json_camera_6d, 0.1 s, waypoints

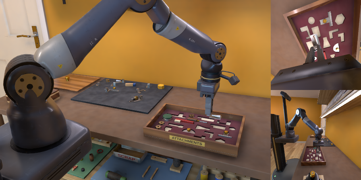R 272 75 958, 5 92 38, -45 36 -82, 11. Base. Camera 515, -6 -92 -38
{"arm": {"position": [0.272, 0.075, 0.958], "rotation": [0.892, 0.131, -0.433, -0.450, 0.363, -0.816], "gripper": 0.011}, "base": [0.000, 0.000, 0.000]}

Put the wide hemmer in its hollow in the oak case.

{"arm": {"position": [0.285, 0.085, 0.944], "rotation": [0.884, 0.133, -0.447, -0.464, 0.360, -0.810], "gripper": 0.007}, "base": [0.000, 0.000, 0.000]}
